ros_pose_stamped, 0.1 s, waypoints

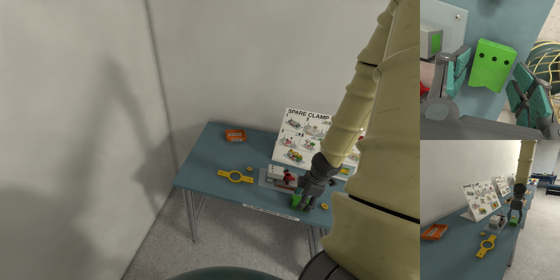R 338 -553 47, 1 0 -100, -76 65 -1, 66. Base. Camera 129 -34 698, 72 -30 -63, -39 -92 0
pose: {position: {x: 0.3381, y: -0.5529, z: 0.0466}, orientation: {x: -0.418, y: 0.909, z: -0.004, w: 0.004}}
gripper: {position: 0.0656}
base: {forward: 0.0000, left: 0.0000, turn_left: 0.000}

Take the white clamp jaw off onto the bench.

pose: {position: {x: 0.3508, y: -0.5475, z: 0.0692}, orientation: {x: -0.419, y: 0.908, z: 0.000, w: -0.003}}
